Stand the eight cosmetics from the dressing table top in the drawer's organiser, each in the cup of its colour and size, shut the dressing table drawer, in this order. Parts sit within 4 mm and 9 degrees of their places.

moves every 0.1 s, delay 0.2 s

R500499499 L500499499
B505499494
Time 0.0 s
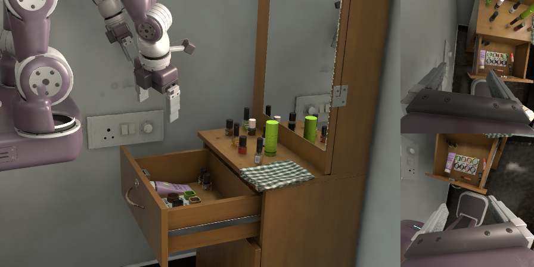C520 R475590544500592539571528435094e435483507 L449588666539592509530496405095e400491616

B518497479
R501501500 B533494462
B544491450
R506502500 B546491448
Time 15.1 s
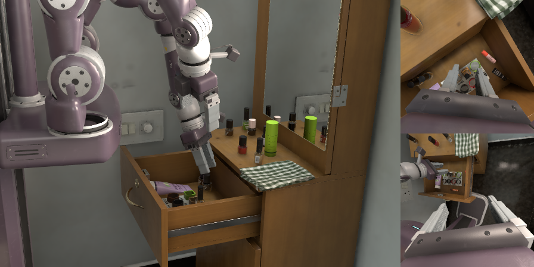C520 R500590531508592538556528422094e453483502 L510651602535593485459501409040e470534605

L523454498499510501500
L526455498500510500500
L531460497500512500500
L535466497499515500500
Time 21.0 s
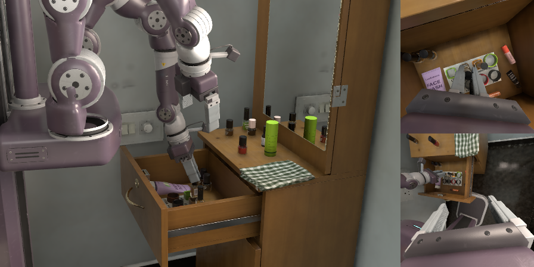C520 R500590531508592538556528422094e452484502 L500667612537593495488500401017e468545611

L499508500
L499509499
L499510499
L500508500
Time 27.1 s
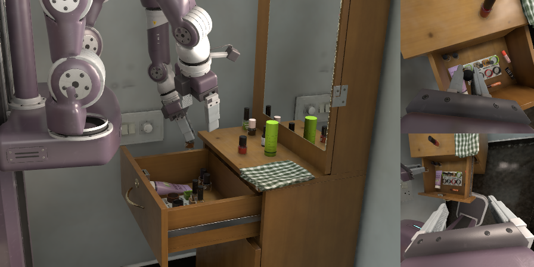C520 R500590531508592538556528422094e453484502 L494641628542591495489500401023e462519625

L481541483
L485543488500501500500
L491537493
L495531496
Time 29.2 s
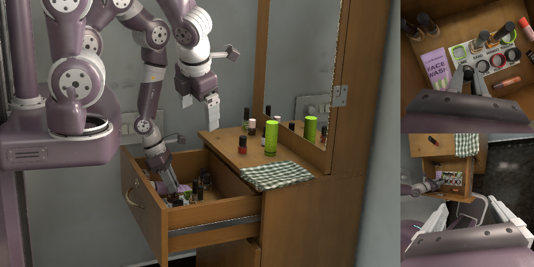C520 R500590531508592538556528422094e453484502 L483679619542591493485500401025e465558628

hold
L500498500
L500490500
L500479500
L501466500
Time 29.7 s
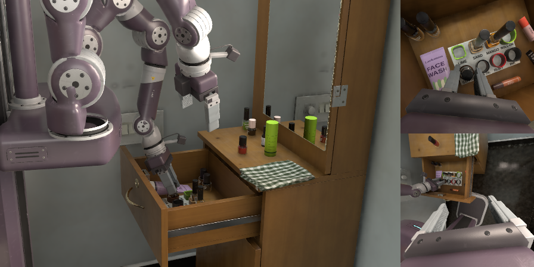C520 R500590531508592538556528422094e453484502 L483679619542591493485500401035e465559628

L503456501500500500511
L508453505
L514454509
L521457514500499499500
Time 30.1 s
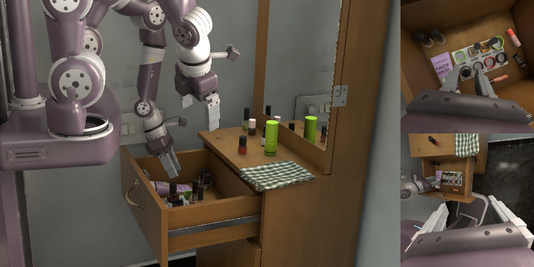C520 R500590531508592538556528422094e453484502 L485663620542591494485500401046e464544626

L527462518500497499500
L531467521499497499500
L535470523499497499500
L537473524500497499500
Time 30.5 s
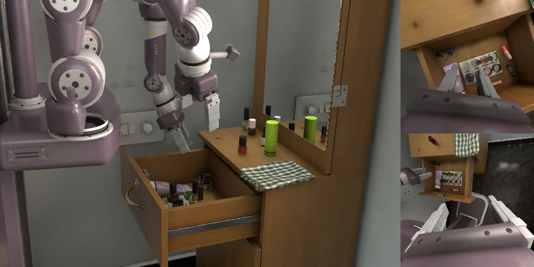C520 R500590531508592538556528422094e453484502 L495645626543590495488500401046e462526624

L537477524500497499500
L538480525500497499500
L539483526500497499500
L541486527500496498500
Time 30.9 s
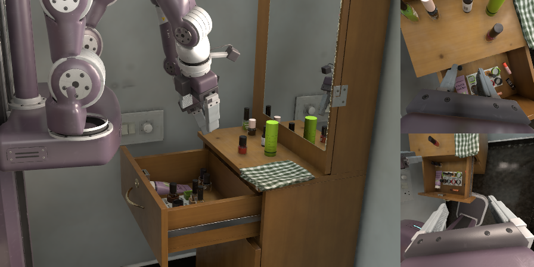C520 R500590531508592538556528422094e453484502 L511634637544590496492500400046e466518626

L542489527501496498500
L542492528501497498500
L541495527500497498500
L537497524500497499500
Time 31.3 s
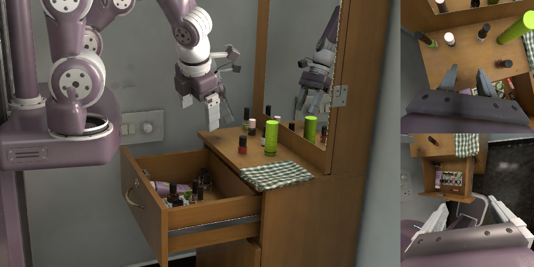C520 R500590531508592538556528422094e452484502 L529629649545589499497500400046e474517630

L532497520500497499500
L522497514501497498500
L513497508
L507497504
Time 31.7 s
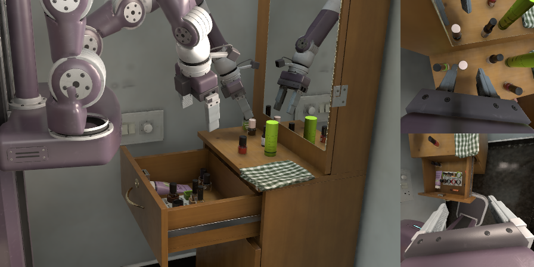C520 R500590531508592538556528422094e452483502 L544629659546589500502499400046e479525633

L504498502
hold
hold
hold
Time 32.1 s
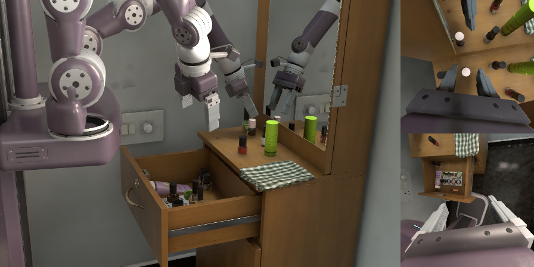C520 R500590531508592538556528422094e452483502 L547628661547588501502500400046e480527634

hold
L500507500
L501515500
L501518499
L500518499
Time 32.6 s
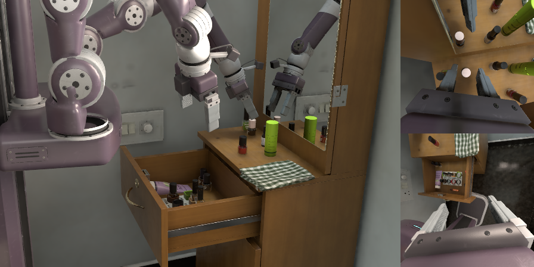C520 R500590531508592538556528422094e452483502 L548631661547588501502500400046e481529634

L499514499
L499509499
L499504499
hold
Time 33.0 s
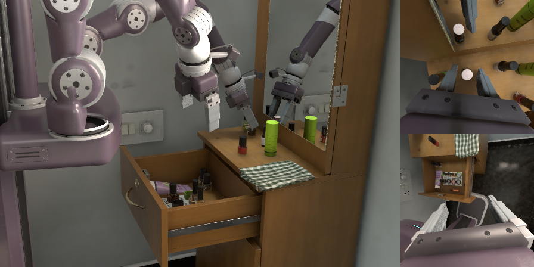C520 R500590531508592538556528422094e452484502 L548638661547588501502500400046e483535635

L499499500
L499499500500500500460
L499499499500500500460
L499499499500500500472
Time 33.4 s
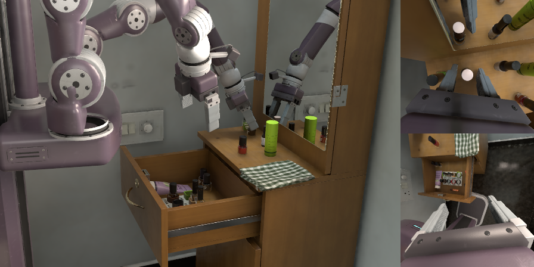C520 R500590531508592538556528422094e452483502 L548639661547588501502500400043e483536635

hold
L499497499
L499488499
L499477499
L495465494
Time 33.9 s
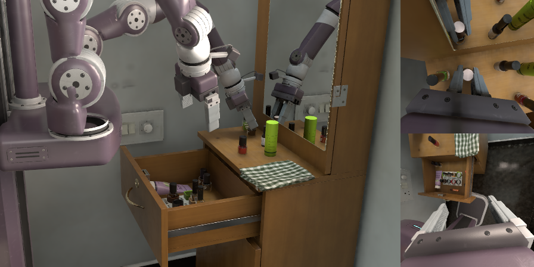C520 R500590531508592538556528422094e452484502 L548639661547588501502500400023e483536635

L491457487500501500500
L484462476500505500500
L477474467499510501500
L472485460499513501500
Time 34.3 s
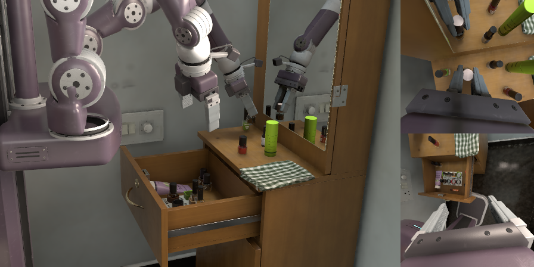C520 R500590531508592538556528422094e452483502 L546625659547588501502501400023e479523632

L470494456499513500500
L469501455500512500500
L468506455500512500500
L469511456499512500500e498495488
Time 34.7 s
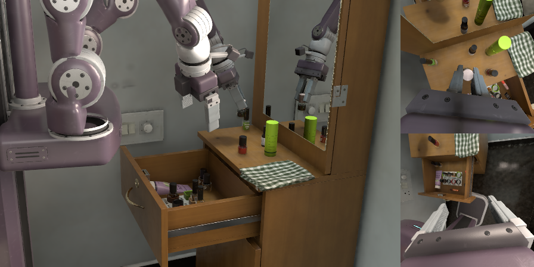C520 R500590531508592538556528422094e452484502 L535618642547588493486500401023e473511625

L469516457499512501500e503500491
Re501499500 L470521458500511501500e504507490
L472525460500511500500
L473529463499510500500
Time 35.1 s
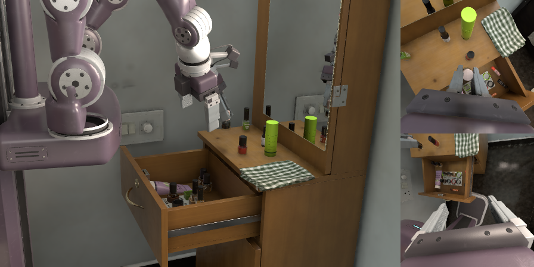C520 R500590531508592538556528422094e453483502 L522622623545588485468500405023e472508619

L474532465499509500500
L475533467500509500500
L476533468500509500500
L477534469500510500500
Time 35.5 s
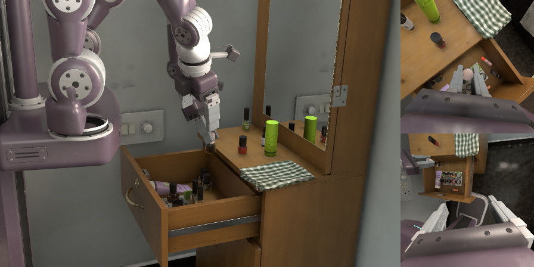C520 R500590531508592538556528422094e453483502 L510635607542588478455500411023e475517615

L477535470500511500500
L479539473500508500500
L483540478500505500500
L489537486
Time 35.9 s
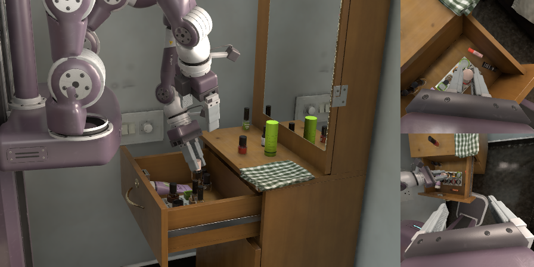C520 R500590531508592538556528422094e453483502 L500651593538588473441500419023e481532609

L494532493
L496523497
L498513499
L499506500
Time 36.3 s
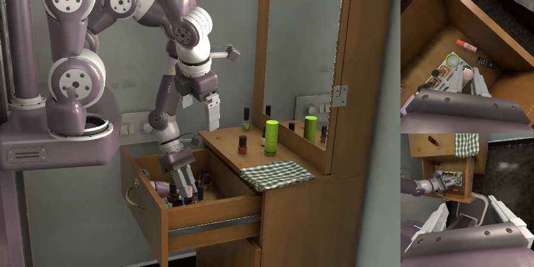C520 R500590531508592538556528422094e453483502 L496669586536589471438500422023e485550605

L499503500
L500501500
hold
hold
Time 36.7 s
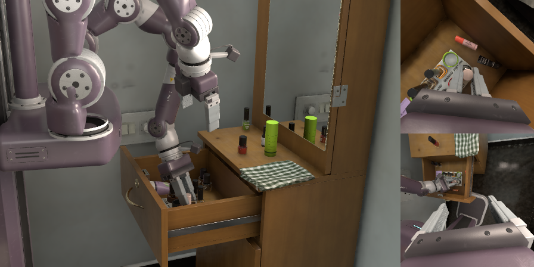C520 R500590531508592538556528422094e453483502 L495673586536589471438500422023e486554605

hold
L501500500
L502502499
L501505499
L500507500
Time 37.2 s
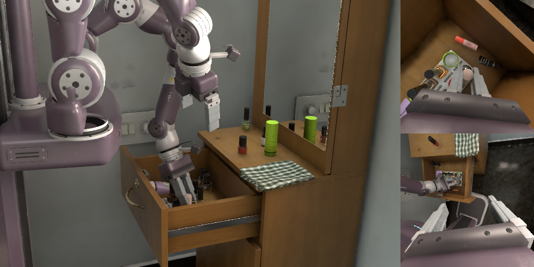C520 R500590531508592538556528422094e453483502 L496673586536589471438500422023e486554604

L500509500
L499510500
L499508500
L499505500500500499512
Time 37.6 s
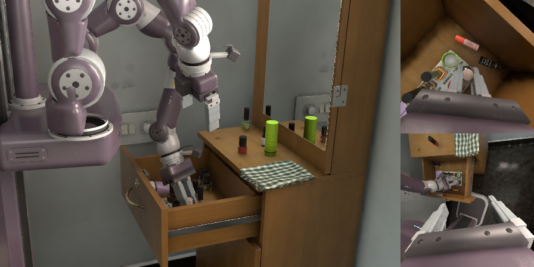C520 R500590531508592538556528422094e453483502 L496677585536589471438500422023e486558604

hold
L499499500500500500500
L499499500
L500497500
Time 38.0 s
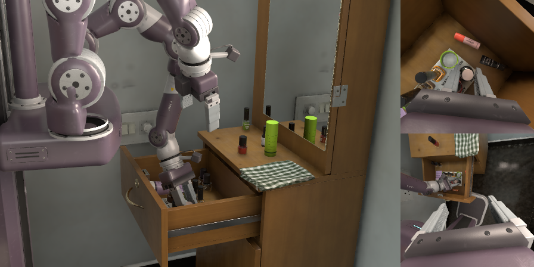C520 R500590531508592538556528422094e453483502 L496679585537588471438500422035e486561604

L500488500
L500477501
L502463502
L505453504500500500511
L509450508500499501500
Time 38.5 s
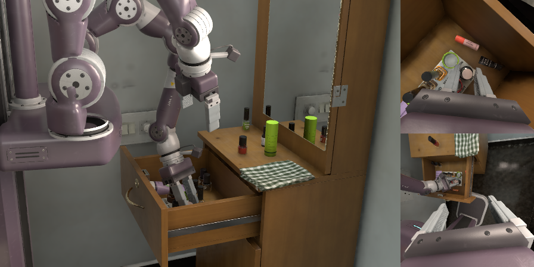C520 R500590531508592538556528422094e453483502 L496674586537588471438500422035e486555604

L514450511500497501500
L518452515500495502500
L521454519501494502500
L524457521501493502500
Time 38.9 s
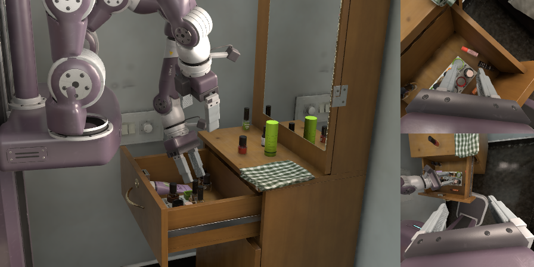C520 R500590531507592538556528422094e453483502 L500653589537589472440500420046e481533606

L527460523501493502500
L531463526501492502500
L533469529501491502500
L536479532502491503500
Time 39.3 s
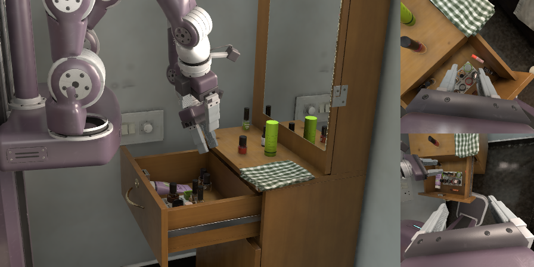C520 R500590531508592538556528422094e453483502 L511634598537590477448500415046e476514608

L538488533502491503500
L534497530502490502500
L529504525502491501500
L518508516501495501500
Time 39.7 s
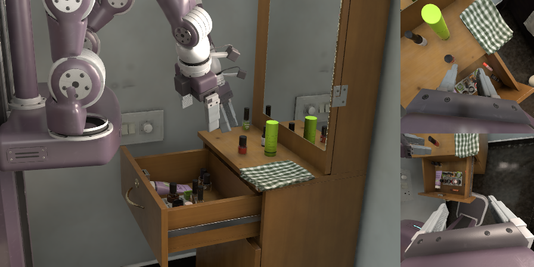C520 R500590531508592538556528422094e453483502 L527624612536592484460499408046e477509612

L508509507
L503506502
L502503500
hold
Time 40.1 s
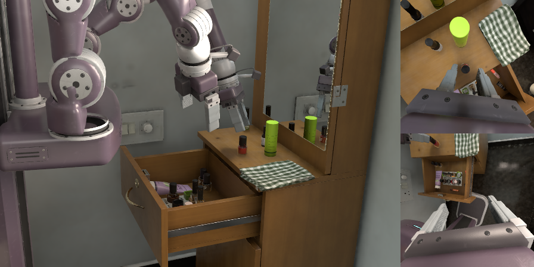C520 R500590531508592538556528422094e453483502 L535627620535593488468500405046e482514615

hold
L499499500
hold
L499500500
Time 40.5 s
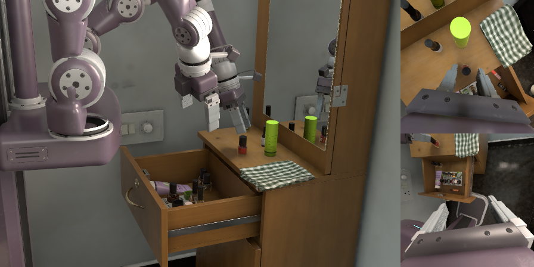C520 R500590531508592538556528422094e453483502 L536628620535593488468500405046e482515615

L499507499
L500515499
L500519499
L499519500
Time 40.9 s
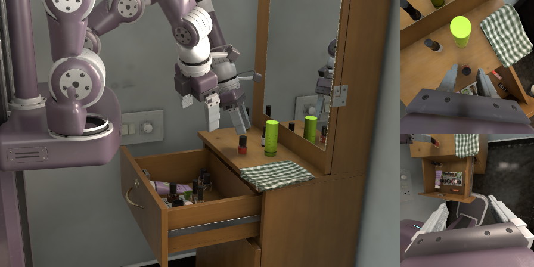C520 R500590531508592538556528422094e453483502 L536630620535593488468500405046e483517615

L499514500
L499510500
hold
L499501500
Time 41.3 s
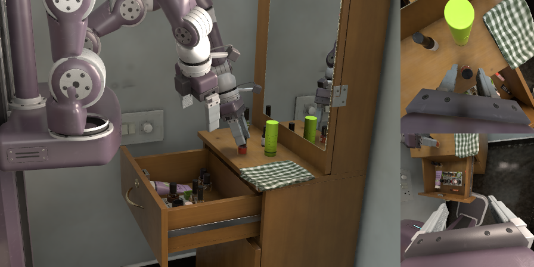C520 R500590531508592538556528422094e453483502 L536638620535593488468500405046e486523616

hold
L500499499500500499460
L500498499500500499460
L499498500500500500460
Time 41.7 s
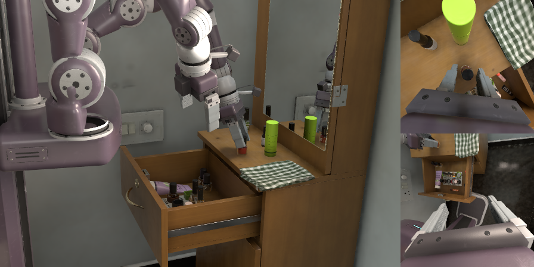C520 R500590531508592538556528422094e453483502 L536640620535593488468500405046e487524616

hold
L499498500
L498489499
L495480497
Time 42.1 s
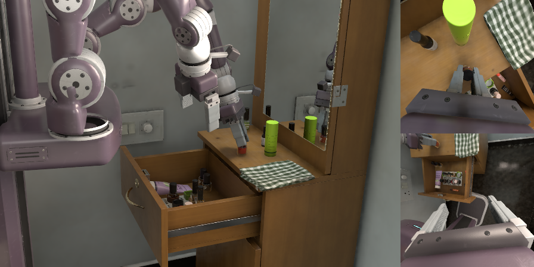C520 R500590531508592538556528422094e453483502 L536639620535593488468500405023e487524616

L483475491500502500500
L470475484500505500500
L460487479500507500500
L456502477499507501500
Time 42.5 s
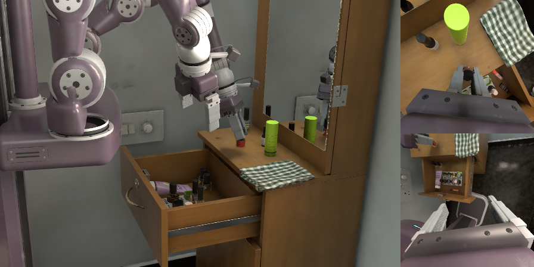C520 R500590531508592538556528422094e453483502 L533632618536593488467500406023e483517615

L457515478499507501500e496502496
Re500499500 L458524479500507501500e499513497
L461530480500507500500
L465533482500506500500
